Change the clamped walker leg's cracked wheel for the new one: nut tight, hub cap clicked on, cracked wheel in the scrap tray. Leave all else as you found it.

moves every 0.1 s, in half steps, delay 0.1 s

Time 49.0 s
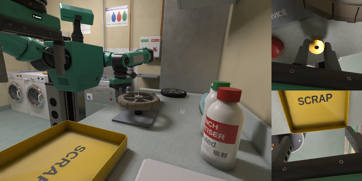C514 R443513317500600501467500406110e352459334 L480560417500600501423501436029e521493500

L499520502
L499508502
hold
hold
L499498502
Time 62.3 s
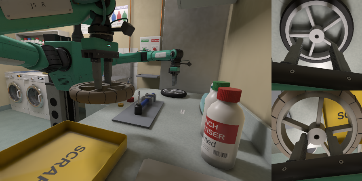C514 R470523338500600501461501408038e379492318 L573546482500600500452500412054e523492562

R443528419
R451532432
R458532444
R467528457
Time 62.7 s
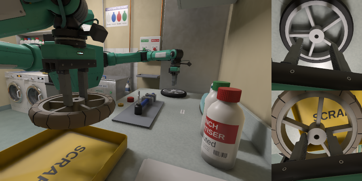C514 R459530321500600501461501408038e366498319 L573546482500600500452500412054e523492562

R474524467498500499500
R482516476
R487510486
R493502494
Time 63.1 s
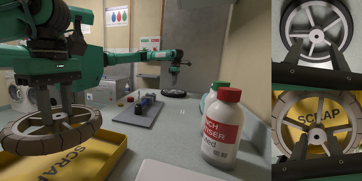C514 R454535315500600500461500408038e362500320 L573546482500600500452500412054e523492562

hold
hold
hold
R499496504
hold
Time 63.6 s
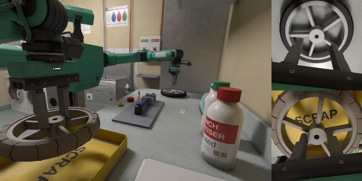C514 R454536314500600500461500408038e362500320 L573546482500600500452500412054e523492562

R499496504
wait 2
R503510505
R505528504
R503540503
R501548502
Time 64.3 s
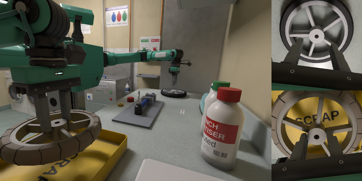C514 R455541314500600500461500408038e362501320 L573546482500600500452500412054e523492562

R499548502
R499546502
R499538504
R499530504
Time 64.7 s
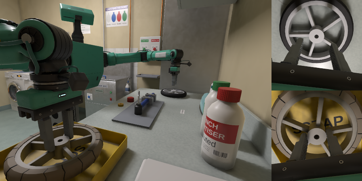C514 R455552314500600500461500408038e361502320 L573546482500600500452500412054e523492562

R498520501
R498512501
hold
hold
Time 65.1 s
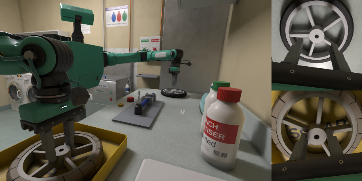C514 R455556314501600500461500408038e361502320 L573546482500600500452500412054e523492562

hold
R499498502
hold
hold
hold
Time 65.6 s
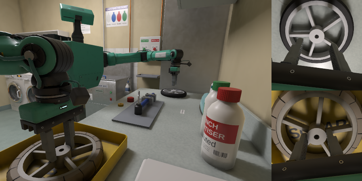C514 R455556314501600500461500408038e361502320 L573546482500600500452500412054e523492562

R499496502
hold
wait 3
R499498504500500500517
hold
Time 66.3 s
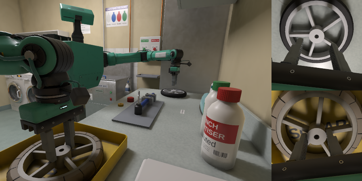C514 R455556314500600500461500408041e361502320 L573546482500600500452500412054e523492562

hold
R498498501
R498484501
R497464503
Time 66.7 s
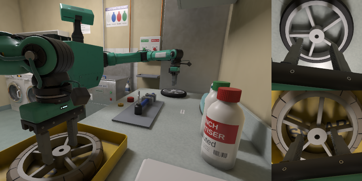C514 R455556314500600500461500408054e361502320 L573546482500600500452500412054e523492562

R494438505498500499535
R491418508
R487412509
R485418510
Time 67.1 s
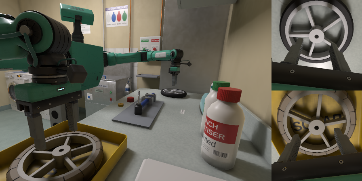C514 R454541314501600499461500408089e361501320 L573546482500600500452500412054e523492562

R483432510
R485444508
R488462507
R494482505
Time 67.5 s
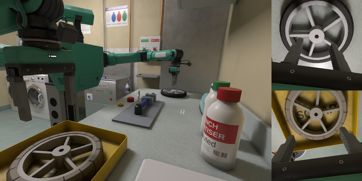C514 R451528316501600499461500408090e360500320 L573546482500600500452500412054e523492562

R497494503
hold
hold
L497520503
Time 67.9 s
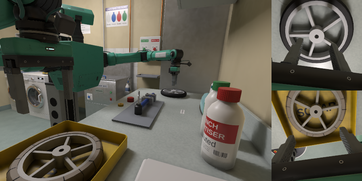C514 R450527316500600499461500408090e360500320 L573546482500600500452500412054e523492562

L499542504
L499550504
L499542502
L499532502
